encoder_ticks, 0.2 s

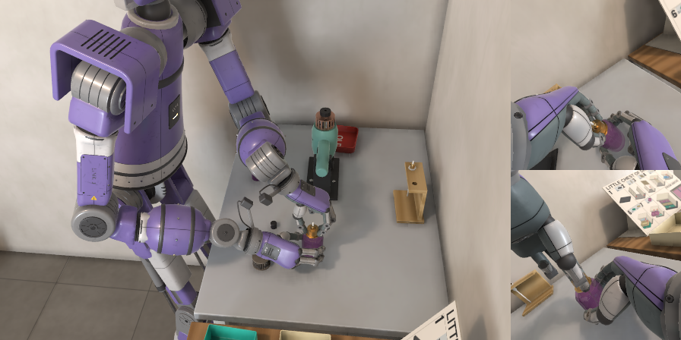R joints -2 14 -27 96 -42 -11 122, 390 -26 44, 44 77 -47, 87 -50 0, 45, tips 15 16 124, 23 76 125, 6 77 125, -10 43 56. L joints 32 6 -57 103 -18 -97 71, 393 -22 94, 0 0 -100, -95 -32 -1, 22, tips 15 -27 124, 24 -63 126, 6 -65 125, -10 -40 64. Torso joints 510. Base. Camera 676 -915 1075, -33 69 -65, 92 39 -5
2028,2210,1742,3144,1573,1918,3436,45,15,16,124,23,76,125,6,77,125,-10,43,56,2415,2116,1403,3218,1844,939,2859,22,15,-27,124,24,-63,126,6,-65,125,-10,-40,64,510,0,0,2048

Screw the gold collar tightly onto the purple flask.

2029,2209,1742,3143,1573,1919,3436,30,17,46,116,21,60,122,6,63,121,-10,43,56,2429,2195,1390,3270,1943,1046,2733,6,16,-39,121,23,-56,124,6,-59,123,-10,-40,61,510,0,0,2048
